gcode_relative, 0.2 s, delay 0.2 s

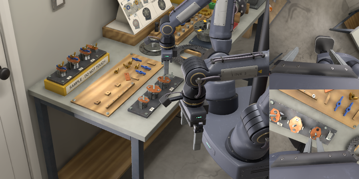R 227 -375 109, 0 0 -100, -26 -96 0, 15. L 341 286 309, 0 0 -100, 0 -100 0, 110. Base. Camera 718 1267 1210, -17 -80 -58, -98 21 -1

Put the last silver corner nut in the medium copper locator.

T1 G91 G1 X44.8 Y-16.5 Z-5.2 A0.0 B0.0 C0.0 S19.0
T2 G91 G1 X0.4 Y-0.1 Z-0.1
